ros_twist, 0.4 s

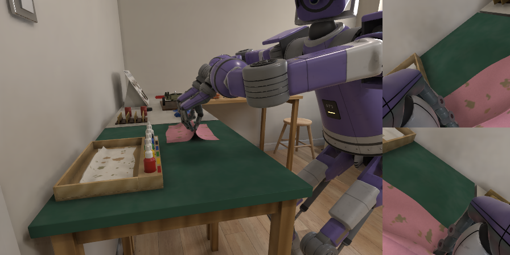R 442 -387 47, 2 -1 -100, 99 -16 2, 0, tips 16 30 124, 23 44 124, 6 43 124, -11 43 56. L 473 -197 48, 2 -1 -100, -99 16 -2, 0, tips 16 -30 123, 22 -44 123, 6 -42 123, -10 -43 56. Base. Camera 677 544 259, -26 -93 -26, -96 28 -3

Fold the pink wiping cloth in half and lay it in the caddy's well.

right_twist: {linear: {x: 0.000, y: -0.001, z: 0.010}, angular: {x: 0.00, y: 0.00, z: 0.00}}
right_gripper: {position: 0.000}
right_thumb: {thumb_x: 0.000, thumb_y: 0.000, thumb_z: 0.000}
right_index: {index_x: 0.000, index_y: 0.000, index_z: 0.000}
right_middle: {middle_x: 0.000, middle_y: 0.000, middle_z: 0.000}
right_ring: {ring_x: 0.000, ring_y: 0.000, ring_z: 0.000}
left_twist: {linear: {x: 0.000, y: 0.000, z: 0.012}, angular: {x: 0.00, y: 0.00, z: 0.00}}
left_gripper: {position: 0.000}
left_thumb: {thumb_x: 0.000, thumb_y: 0.000, thumb_z: 0.000}
left_index: {index_x: 0.000, index_y: 0.000, index_z: 0.000}
left_middle: {middle_x: 0.000, middle_y: 0.000, middle_z: 0.000}
left_ring: {ring_x: 0.000, ring_y: 0.000, ring_z: 0.000}
cmd_vel: {linear: {x: 0.000, y: 0.000}, angular: {z: 0.000}}
